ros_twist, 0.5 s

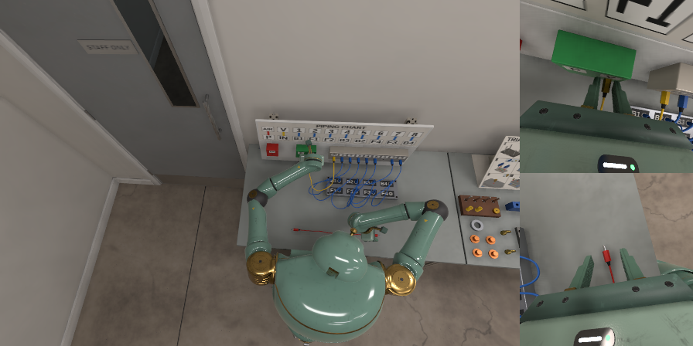R 302 -264 52, -2 -55 -83, -100 4 0, 48. L 638 60 160, 54 0 -84, 0 -100 0, 22. Base. Camera -44 139 1520, 39 11 -91, 9 -99 -8

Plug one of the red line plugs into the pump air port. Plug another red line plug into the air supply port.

right_twist: {linear: {x: 0.000, y: 0.000, z: 0.000}, angular: {x: 0.00, y: 0.00, z: 0.00}}
right_gripper: {position: 0.048}
left_twist: {linear: {x: -0.044, y: 0.002, z: 0.050}, angular: {x: 0.00, y: 0.00, z: 0.04}}
left_gripper: {position: 0.022}
cmd_vel: {linear: {x: 0.000, y: 0.000}, angular: {z: 0.000}}
